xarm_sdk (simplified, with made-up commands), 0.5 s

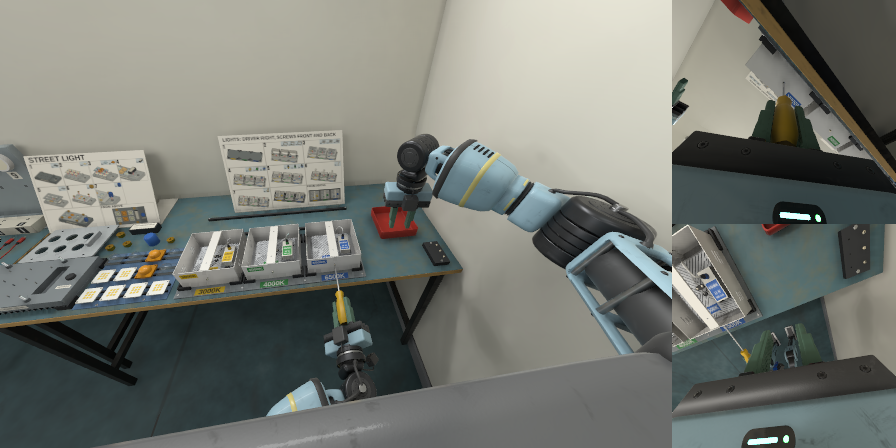R 556 -257 215, 0 1 -100, -16 -99 -1, 33. L 425 -72 44, 100 0 0, 0 84 -54, 25. Base. Head -8 42. Camera 109 -12 639, 74 -10 -67, -14 -99 0
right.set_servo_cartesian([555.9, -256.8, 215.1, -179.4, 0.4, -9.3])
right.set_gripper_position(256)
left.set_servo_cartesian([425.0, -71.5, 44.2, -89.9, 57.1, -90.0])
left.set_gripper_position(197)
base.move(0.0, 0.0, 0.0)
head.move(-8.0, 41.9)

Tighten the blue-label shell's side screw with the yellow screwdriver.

right.set_servo_cartesian([556.6, -256.9, 214.6, -179.4, 0.4, -9.3])
left.set_servo_cartesian([429.2, -71.1, 44.6, -269.5, 53.8, -269.3])
left.set_gripper_position(3)
base.move(-0.1, 0.0, 0.0)
head.move(-8.1, 41.8)
